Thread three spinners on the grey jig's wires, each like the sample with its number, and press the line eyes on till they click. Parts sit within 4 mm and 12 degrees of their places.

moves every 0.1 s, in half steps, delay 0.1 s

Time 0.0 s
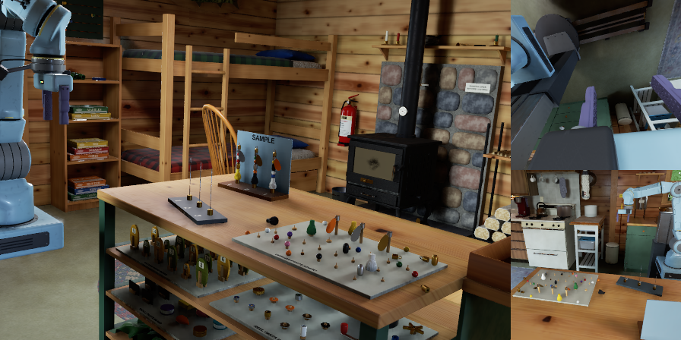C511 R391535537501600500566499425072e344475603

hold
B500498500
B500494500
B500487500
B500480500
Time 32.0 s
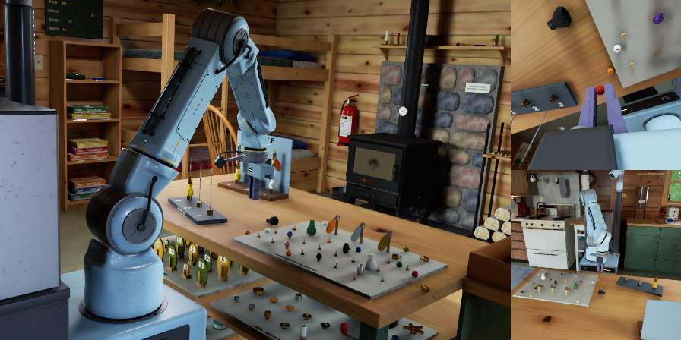C511 R502585595500600500544500410012e480488531

R423456598
R421460599
R421462599
R422466600
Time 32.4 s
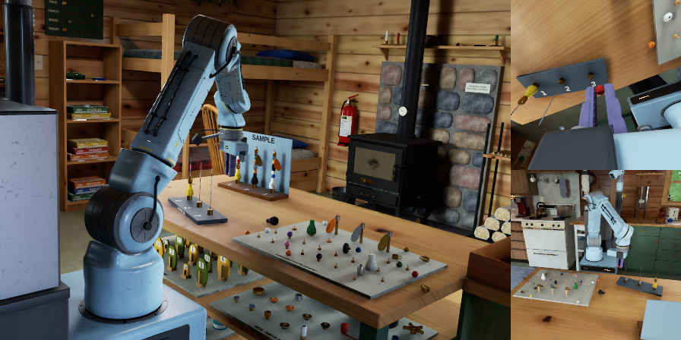C511 R485575616500600500544500410012e475491542

R422470600
R422478600
R427484593
R435492580
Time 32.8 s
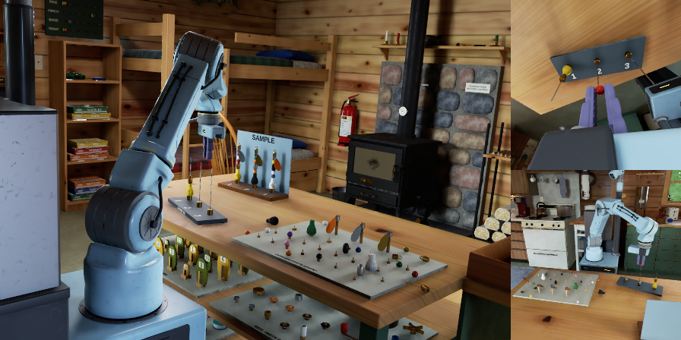C511 R468568638500600499544500410012e467500559

R449500562
R469504542
R481504526
R492502512
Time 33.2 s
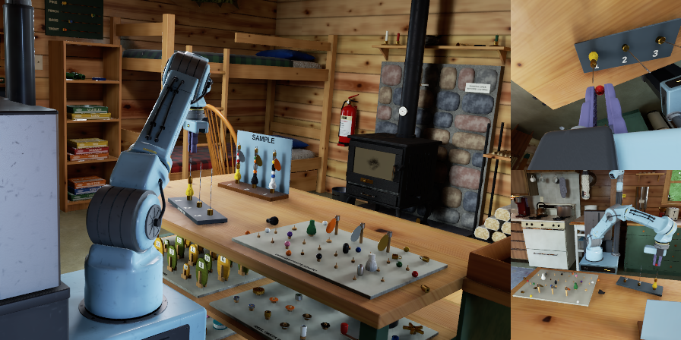C511 R456567652500600499544500410012e460511571

hold
hold
hold
R500506500e509504501
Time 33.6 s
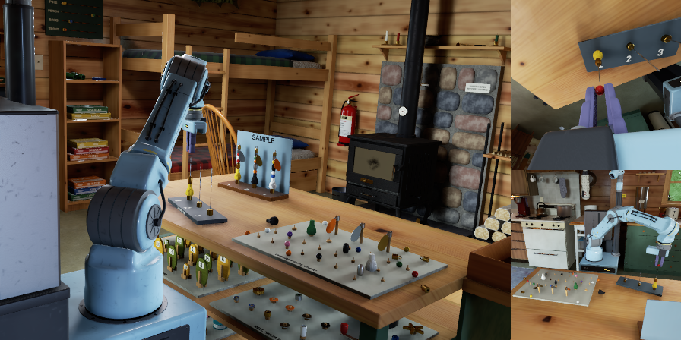C511 R455567653500600500544500410012e459512572

R500512500
R502514501
R500510500
R500510500
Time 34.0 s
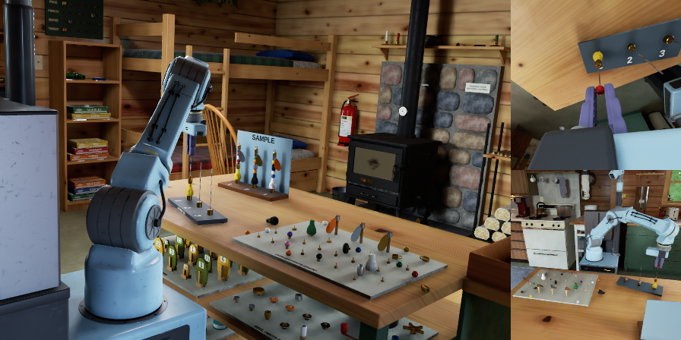C511 R455570653500600500544500410012e460513572

R500512500
R500524500
R500538500
R500550500
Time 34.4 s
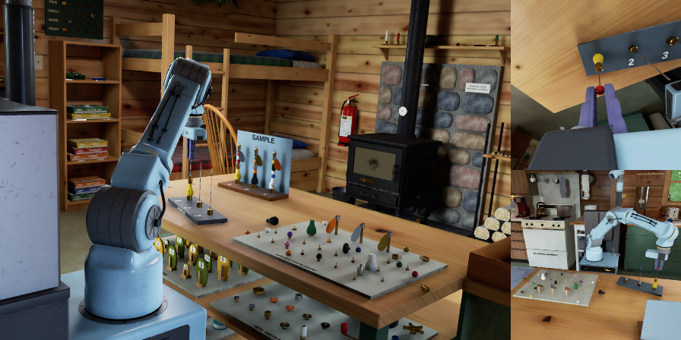C511 R456574653500600500544500410012e461513573

R500552500
R501544498
R499530497
R498514499
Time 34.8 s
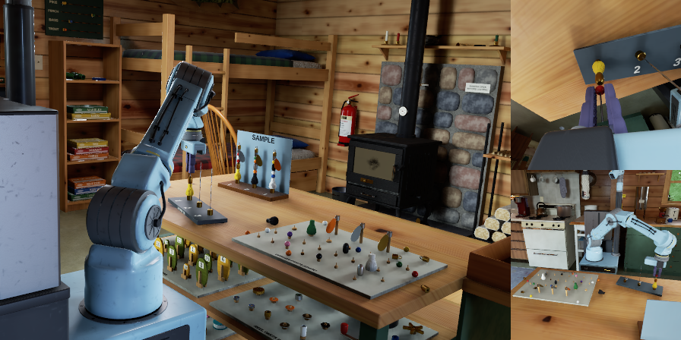C511 R456584653500600500544500410012e462515574

hold
R500500500
hold
R500500500500500500509
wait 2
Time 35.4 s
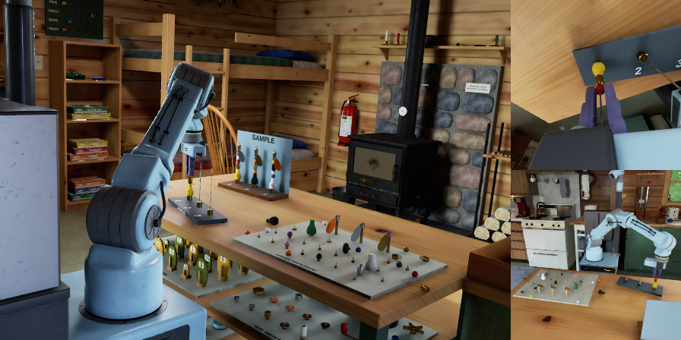C511 R455585653500600500544500410012e462516574

hold
R502498501
R509488508
R522476514
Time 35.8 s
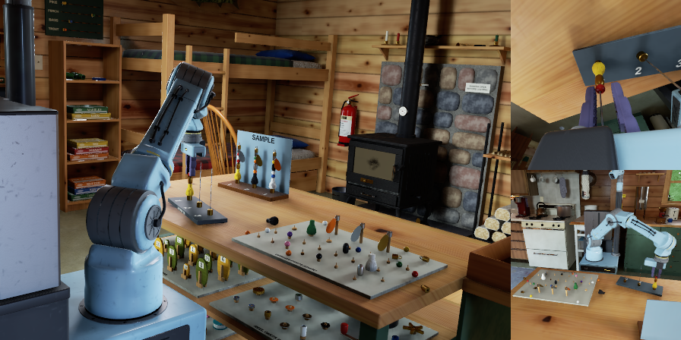C511 R455585653500600500544500410021e462516574

R546462510500506500500
R569452499500514500500
R589460469500528500500
R594476439500540500500
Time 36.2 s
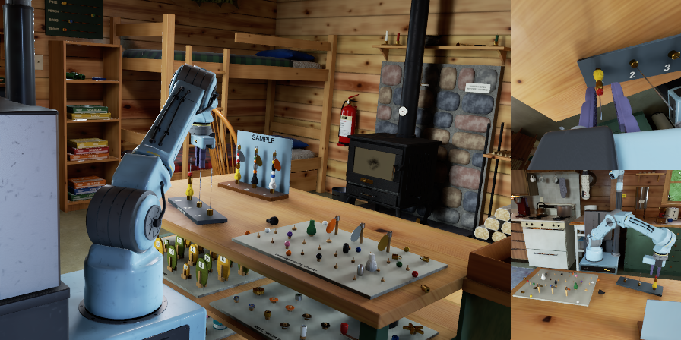C511 R465577655500600500540500408021e464516574

R594496415500546500500
R583510406500546500500e544442426
R574522402500546500500e536448428
R570526400500546500500e526454433
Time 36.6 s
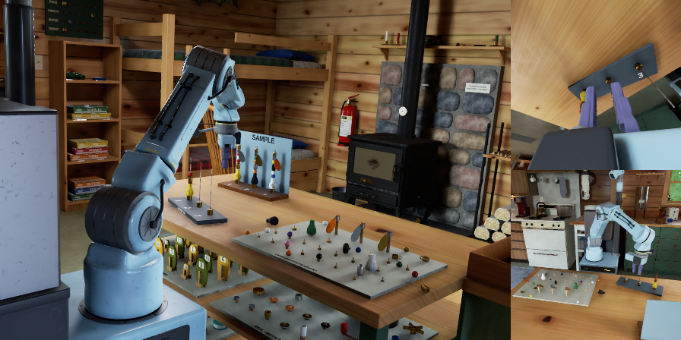C511 R485576638500600500508500400021e474504560

R566532400498546499500e520462439
R563536398498548499500
R560540398500548500500
R559544400500544500500
